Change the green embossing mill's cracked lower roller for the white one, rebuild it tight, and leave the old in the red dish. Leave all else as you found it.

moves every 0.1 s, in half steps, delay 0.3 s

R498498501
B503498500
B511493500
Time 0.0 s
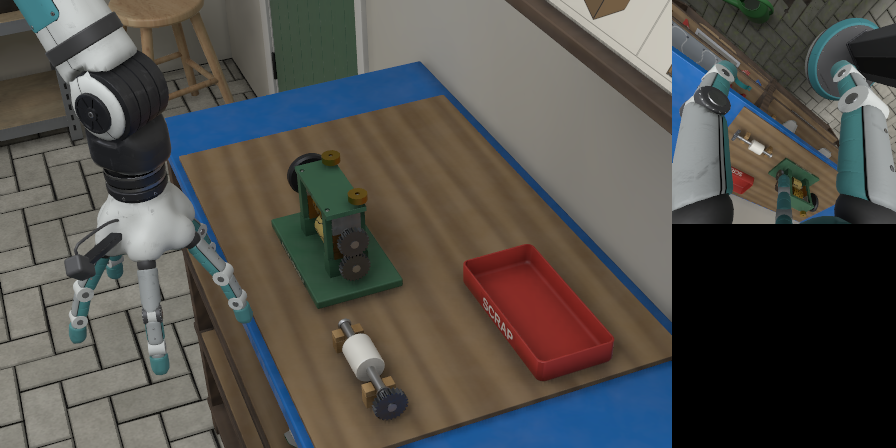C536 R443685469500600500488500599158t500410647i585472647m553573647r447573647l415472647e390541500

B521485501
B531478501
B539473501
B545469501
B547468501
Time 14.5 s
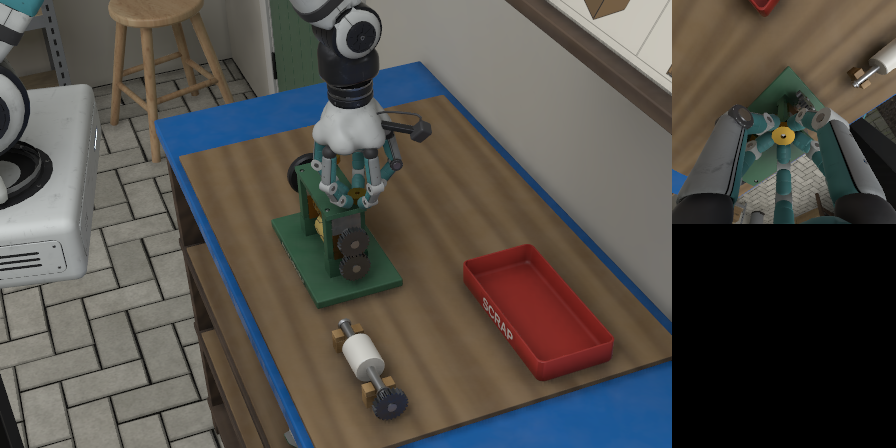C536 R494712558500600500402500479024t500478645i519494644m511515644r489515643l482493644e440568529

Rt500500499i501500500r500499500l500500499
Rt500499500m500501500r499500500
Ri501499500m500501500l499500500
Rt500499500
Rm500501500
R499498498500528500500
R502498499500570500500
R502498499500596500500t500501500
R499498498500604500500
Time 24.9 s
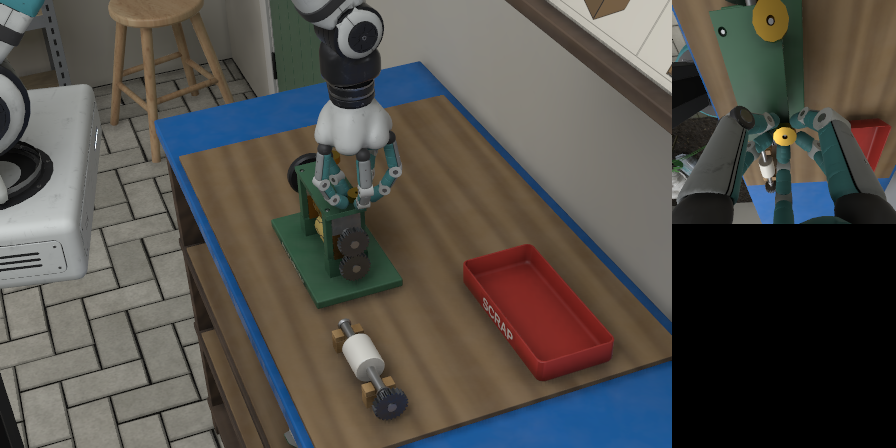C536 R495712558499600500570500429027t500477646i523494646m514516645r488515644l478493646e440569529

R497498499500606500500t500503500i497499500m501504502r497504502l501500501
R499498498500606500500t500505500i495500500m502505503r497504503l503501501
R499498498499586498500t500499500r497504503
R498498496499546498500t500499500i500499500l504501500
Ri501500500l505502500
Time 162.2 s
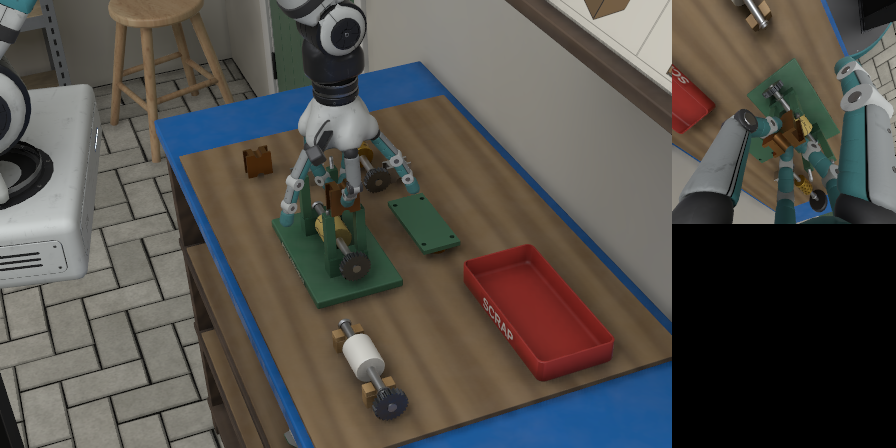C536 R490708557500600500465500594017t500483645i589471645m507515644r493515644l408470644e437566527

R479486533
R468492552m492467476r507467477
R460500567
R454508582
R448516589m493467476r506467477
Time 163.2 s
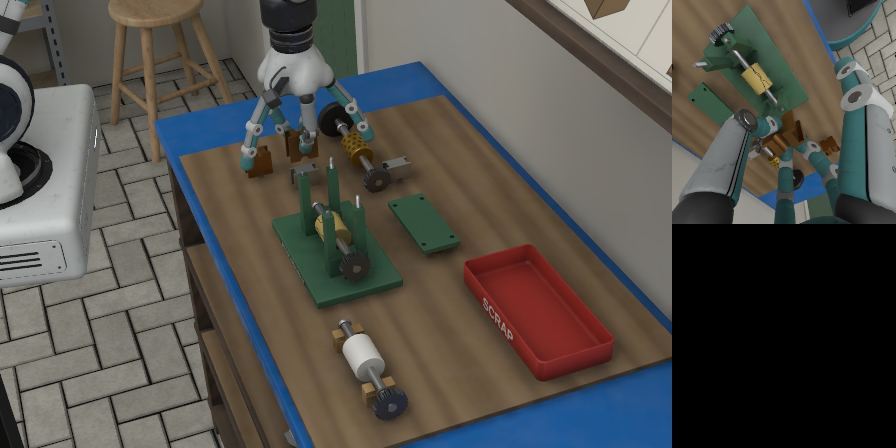C536 R474706586500600499465501594017t500483645i589471645m507514644r493514644l408470644e428565537

R456560573
R465566560501498502500m496467477r504467478
R473568545
R482564527
R489554514
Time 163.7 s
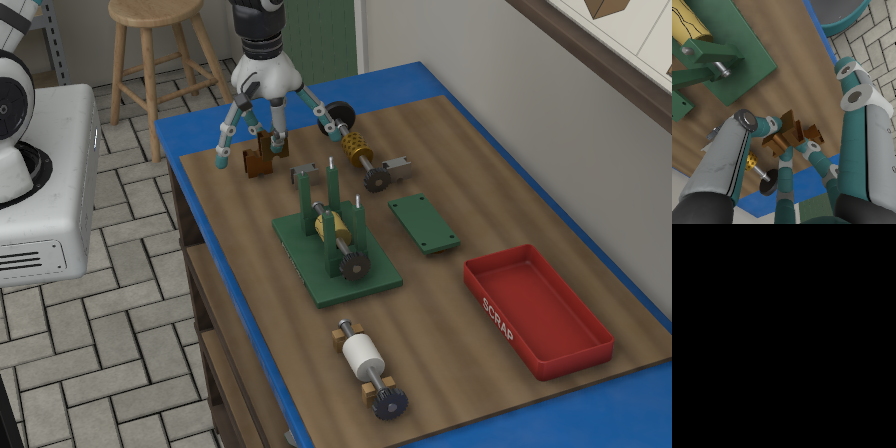C536 R462720609500600499465501594017t500482645i589471645m507514644r493514644l408470644e427576555

R496540504m497466477r502467478
R497526499502500499500
R499512498
hold
Rm498466478r501467479
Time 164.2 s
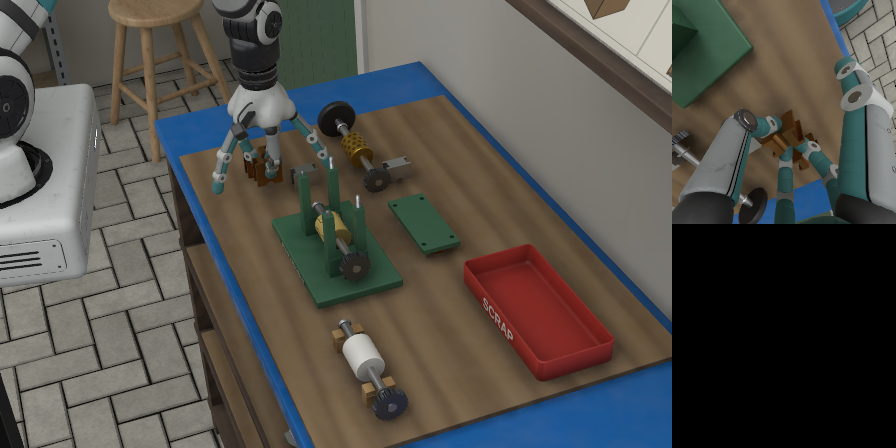C536 R458736615499600499465500594017t500482645i589471645m508514644r493514644l408470644e429588565

hold
hold
hold
Rm499466478r500467479
R499498498
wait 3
R497506499
R497514499
R499514498
R498510496501500497500t500533474m498473484r502474484
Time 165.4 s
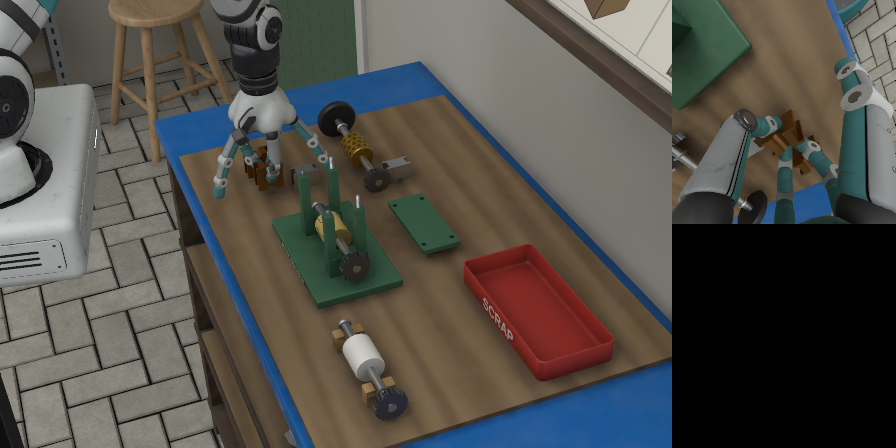C536 R458737615499600500465500594017t500482645i589471645m508514644r492514644l408470644e430589566

R498506496t500513493m498492496r502492496
R496504497t500499500m501500500r499500500
Rm501500500r499500500
Rt500499500m501500500r499500500
Rm501500500r499500500
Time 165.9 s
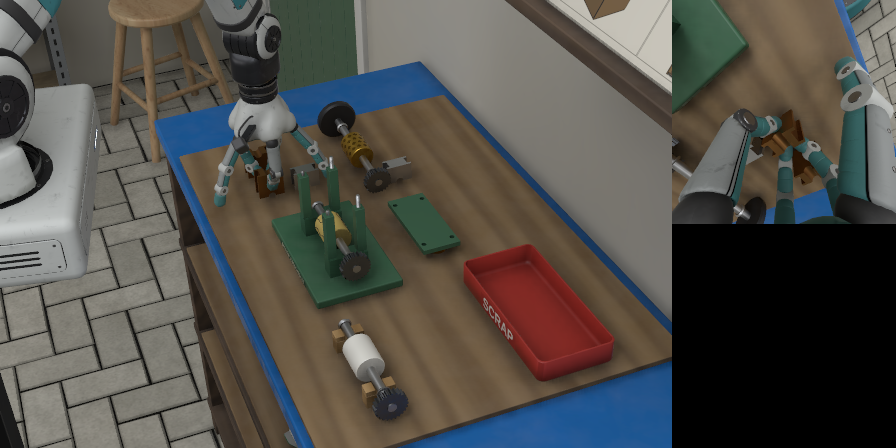C536 R458740615501600500465500594018t500482645i589471645m508514644r492514644l408470644e430591567

Rt500498500m502502500r497502500
Rt500493499i508497496m507506500r493506500l493498496
Rt500492500i513496492m509508501r492507501l488496492
R499498498t500495501i513496492m506506502l487496492
Ri513496491r497503502l488496491
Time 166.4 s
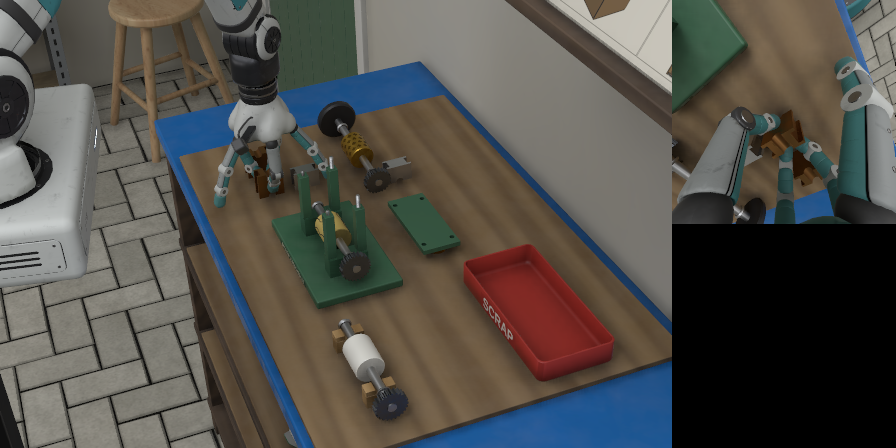C536 R458741615501600500465500594023t500478646i589471645m509516645r491516645l408470644e430592568

Rr499501501l490497492
Ri507498494l493497494
Ri506498495
Rl498499498
Rl499500499
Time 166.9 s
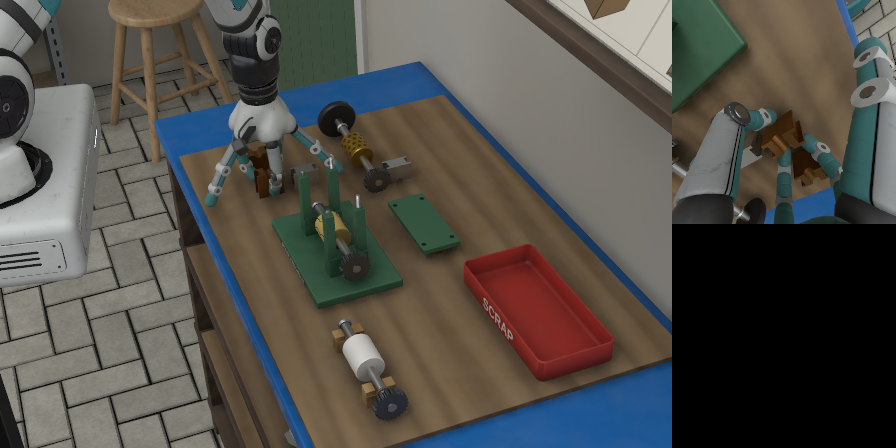C536 R458741615501600500465500594041t500471647i606465634m516523647r484523646l392465634e430592568

hold
R499494498t500498500m502501500r498502500l498500498
R499482498t500494500m504504500r496505500
R498468496500502500500t500492500m505506500r495506500
R501456493500504500500l497499497
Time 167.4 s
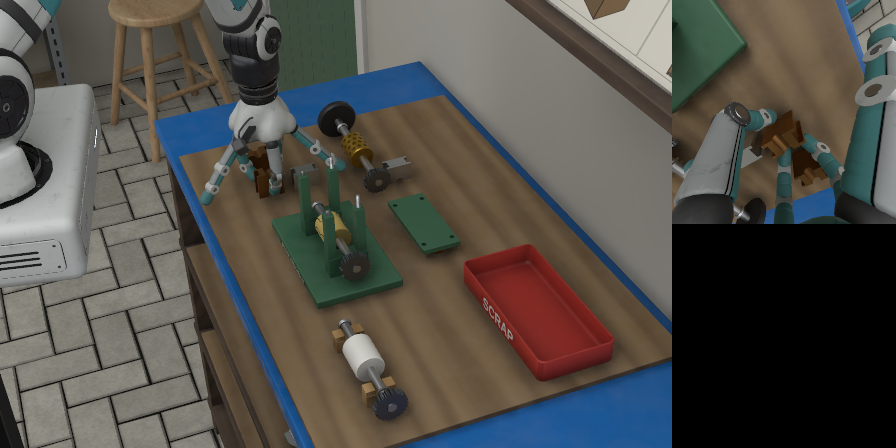C536 R458741615501600500465500594041t500471647i612464629m516524647r483523646l389464631e430592568

R506448486498512501500
R513444473496526500500
R522442460495540498500
R533438445493552499500l498499498
R539436435491562500500
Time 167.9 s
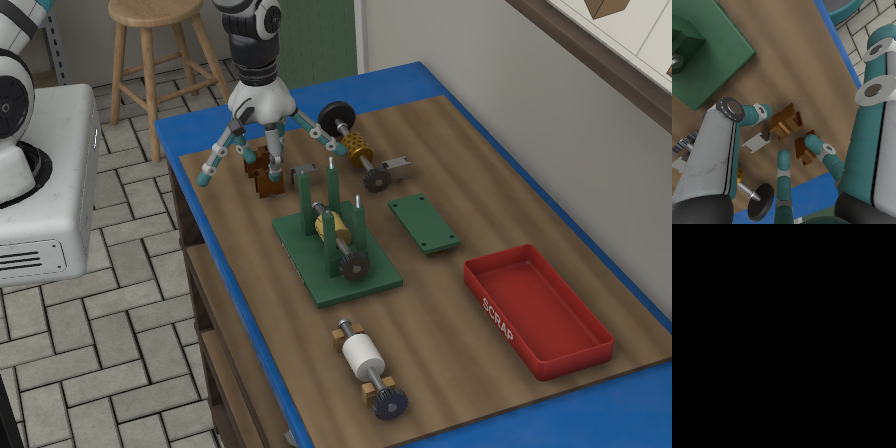C536 R459731613500600499471501596057t500463647i612464629m521529647r479529646l388464630e429585564

R543438429489570501500
R544440427490572503500l500500499
R544444424491574505500
R546450423491574505500
R545458426491572505500
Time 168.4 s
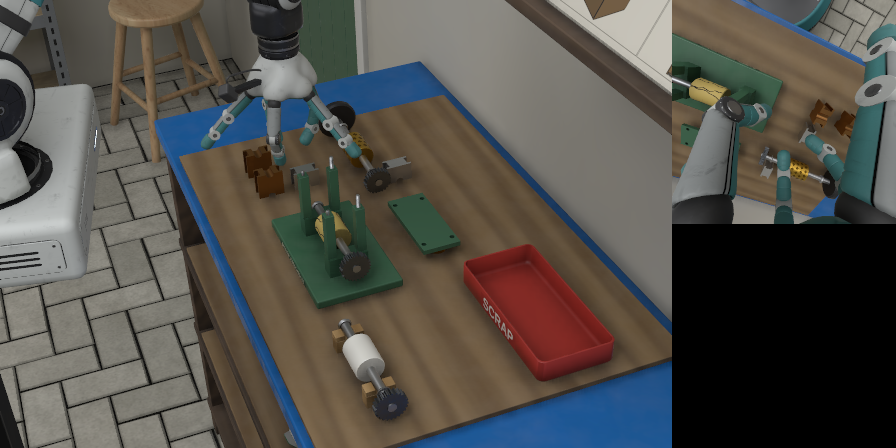C536 R470714597498600492526508596057t500463647i612464629m522530647r478529646l387463629e430575552

R542468432492568506500l498499498
R536480439495560507500l498499498
R530490449496550504500
R522502460496538504500l496499496
R514512470497526504500
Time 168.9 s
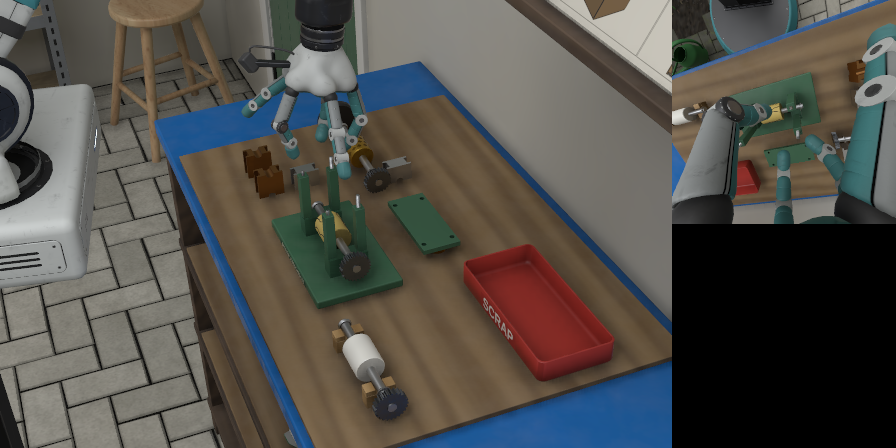C536 R481704577486599491580517558057t500463647i612464629m522530647r478529646l391465633e434569539

R509518482499516503500
R503518492l498499498
R500510496
R498502496499500498500
Rl496499496
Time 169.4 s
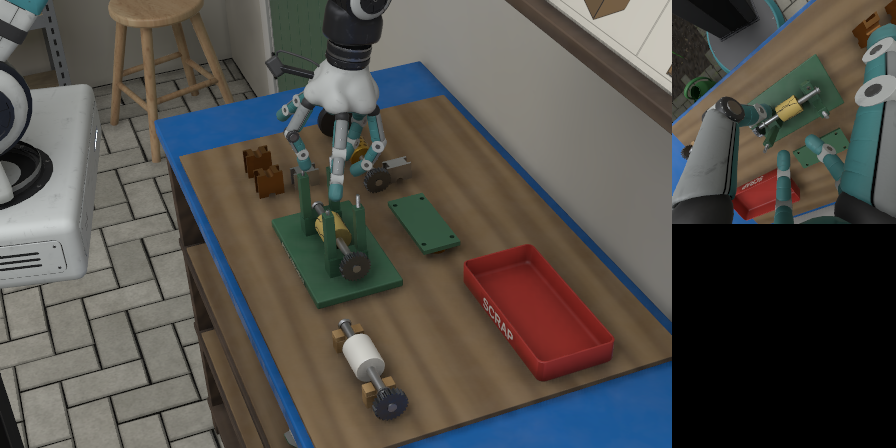C536 R486706569480598493592521534057t500463647i612464629m522530647r478529646l391465633e440571534

hold
hold
R497510499l498499498
R495524498
R495540498
R496552497l496499496
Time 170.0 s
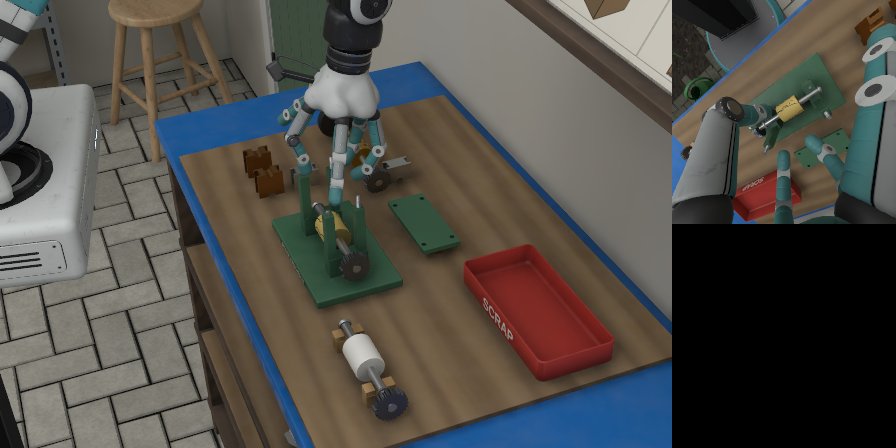C536 R486707569480598493592521533057t500463647i612464629m522530647r478529646l391465633e440571535

R499558498502500499500
R499558498
R498558496l498499498
R496556497
R497546499
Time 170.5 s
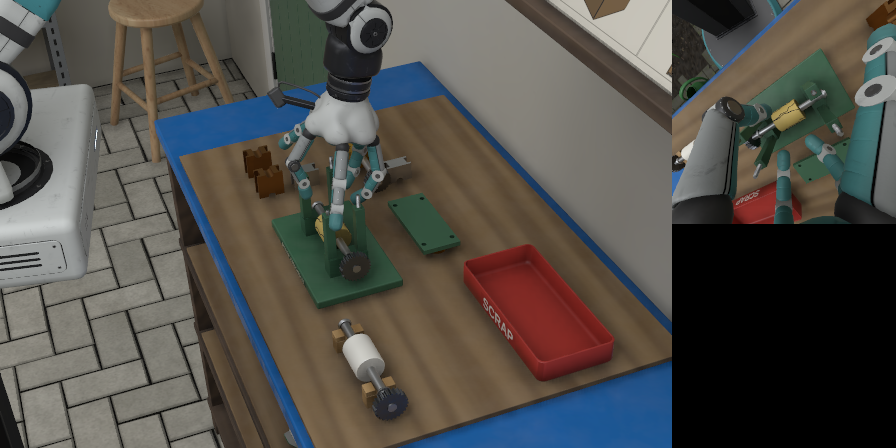C536 R486719569480598493592521534057t500463647i612464629m522530647r478529646l391465633e446577538

R499534498l496499496
R499524498
R498518496
hold
R499500498
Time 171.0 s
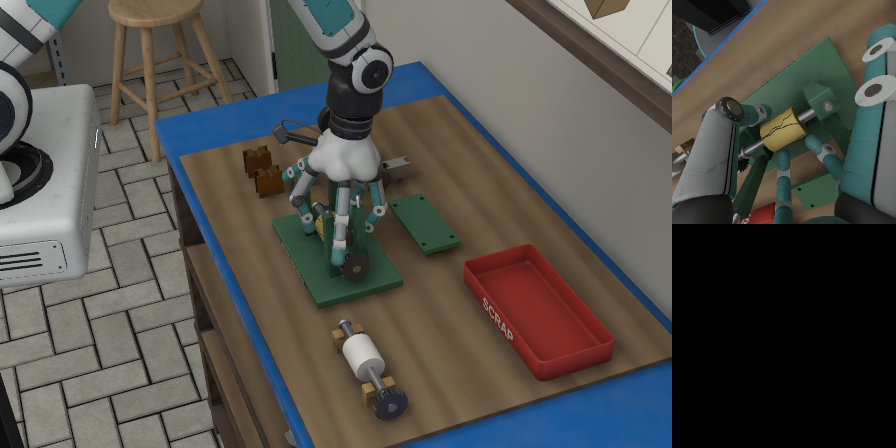C536 R486733569480598493592521534057t500463647i612464629m522530647r478529646l391464633e452586542

Rt500502500m499498500r501499500
Rt500506500m497496500r503496500
Rm497496500
Rt500506500m497496500r503496500
Rt500506500m497496500r503496500
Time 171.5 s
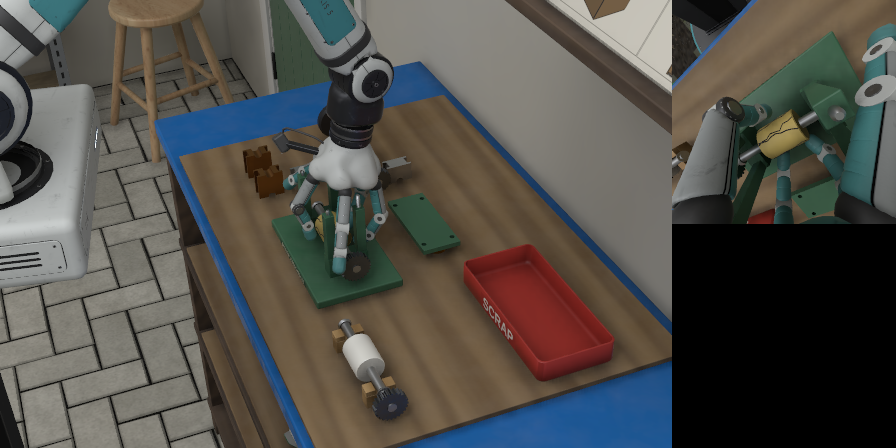C536 R486735569481598493592521534056t500464647i612464629m521529647r479529646l391465633e453588543

Rt500506500m497496500r503496500
Rt500501500m498498500r503496500
Rt500510495i498501502m495492496r505493497l497499497
Rt500520489i495502505m490485491r510486492l500500499
Rt500528483i494502505m486480487r513481487l503501503
Rt500526485i494502505r512481488l505502504
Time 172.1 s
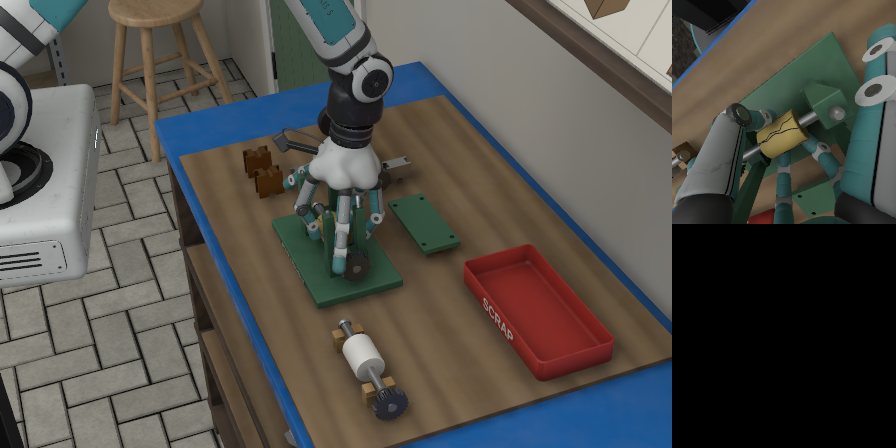C536 R486735569481598493592521534043t500471648i612464629m517524647r483524647l391465633e453588543

Rt500526485i494502505m488480489r511481489l505502503
Ri494502505m490480489l504501503
Ri494502504r510481489l506502504
Ri495501504m491480489r509480489l507502504
Ri496501502l504501503
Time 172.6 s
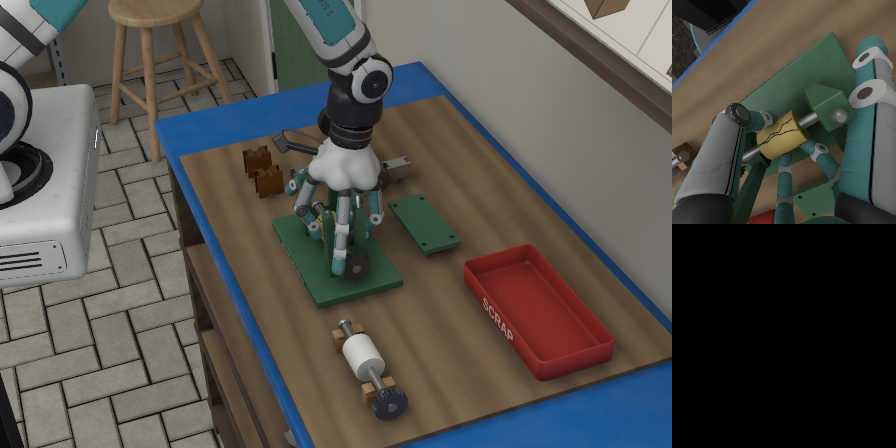C536 R486736569481598493592521534038t500474646i605466636m514523646r485523646l397467638e453588543

R499484498i495501503l504501502
R499468498
R499448498i496501502m492479489l501500500
R498434496r508479489l502501501
R499428498i498501501l503501501
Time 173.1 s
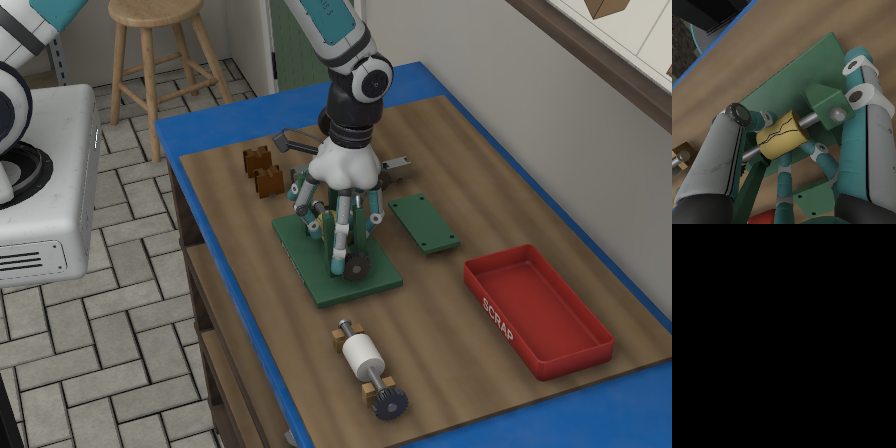C536 R486735569481598493592521534038t500474646i597468641m514523645r485523646l403468642e452587543

R497428499i497501501m493479489
R499428498l503501501
R499430498i497501501l503501501
R500440496
R504450494500500500500
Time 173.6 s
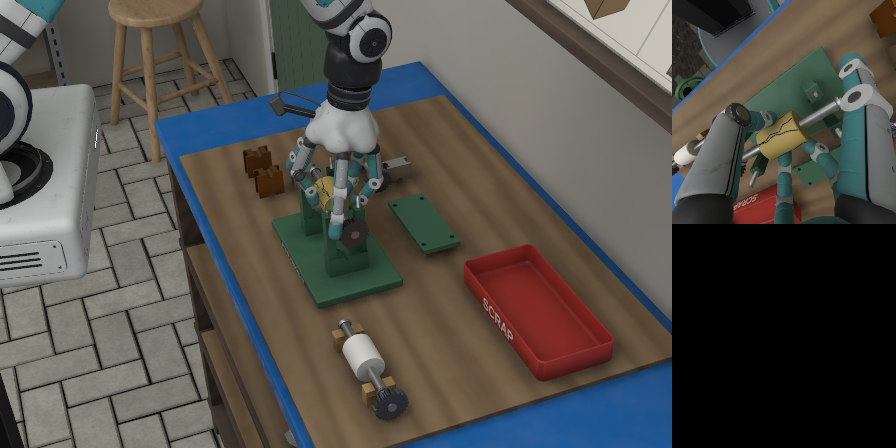C536 R486719569481598493592520534038t500473646i593470644m514522645r485523646l408470644e445577538

R514462488502500495500i499501501m493478490r507478489
R527474482504500489500
R541488470504502485500
R555498463506500481500
R570510456507500479500
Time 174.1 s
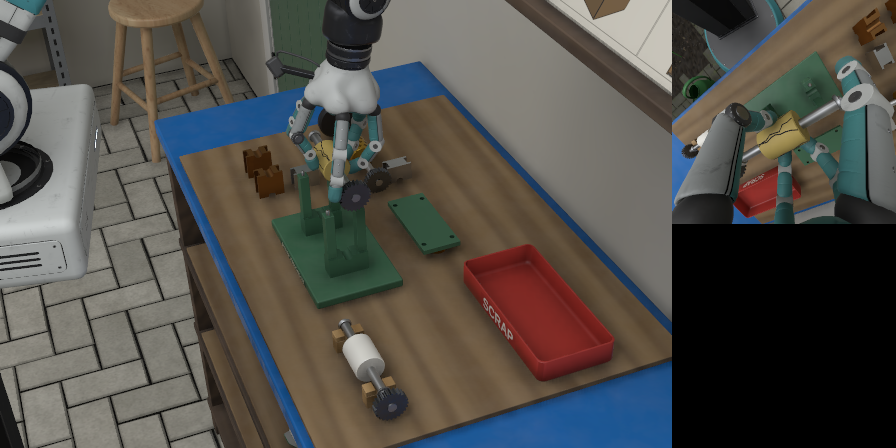C536 R488704568482598494592519534038t500473646i590471645m515522646r485523646l411471645e439569533

R578518450506500477500m494478489r506478489
R583524447504500478500
R586526448505500479500
R584530449504500482500
R584534449502500486500m495478489r505478489
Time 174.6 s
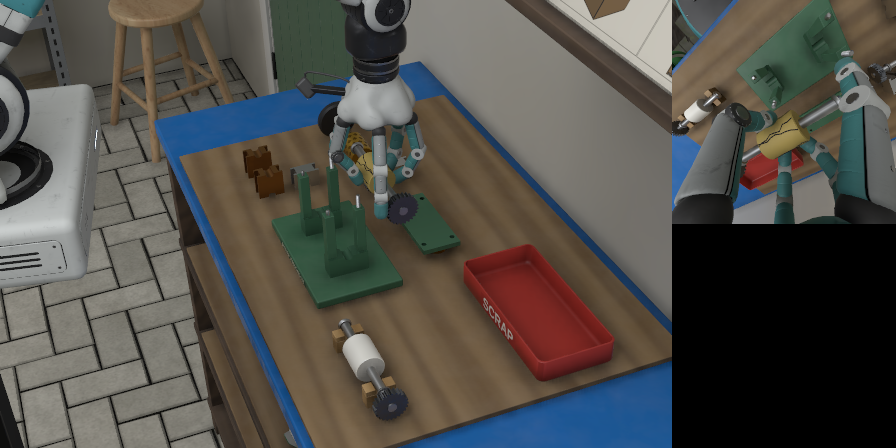C536 R504706558499600500594501534038t500473646i589471645m515522646r485522646l411471645e442569527

R584536449500500491500
R584536449
R582536450498500496500
R577534452m495479490r504478489
R569532459
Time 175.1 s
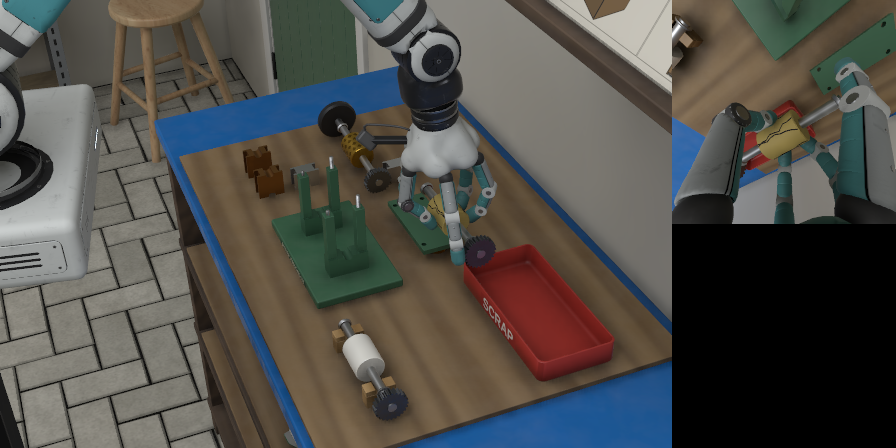C536 R528715545513599502593487534038t500473646i589471645m515522646r485522646l411471645e454578522

R560528463
R547522469
R537516477499502498500m496479490r503477489
R522512487
R509510491499500498500
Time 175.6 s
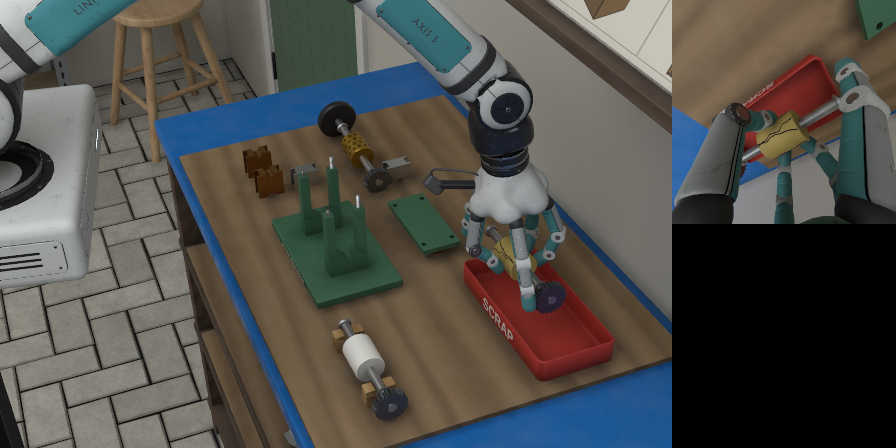C536 R548725533513599502593487534038t500473646i589471645m515522646r485522646l411470645e467593517

R502504495
hold
R499496498m497479491r503477490
hold
hold
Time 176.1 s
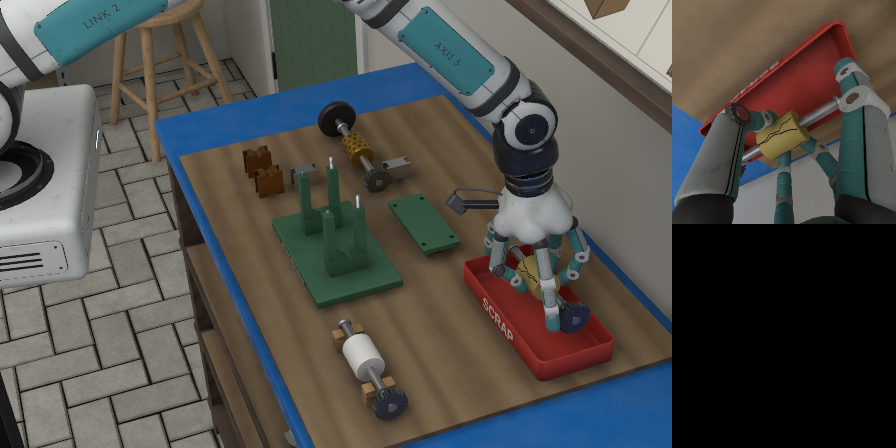C536 R554730530514599501593486534038t500473646i589471645m515522646r485522646l411470645e470599516

hold
R493508495497502508500
R491522491494502519500m498478490r502477489
R494534492491502527500
R497536495489502528500
R497532499490500525500
R500524500491500522500
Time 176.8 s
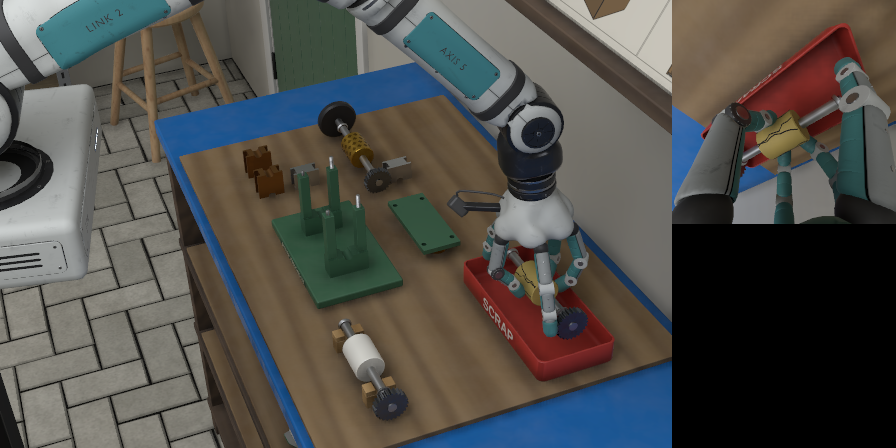C536 R553732529508600499594493533038t500473646i589471645m515522646r485522646l411470645e472603516

R499514498
R497510499m499479491r501477490
R496502497500500500500
hold
hold
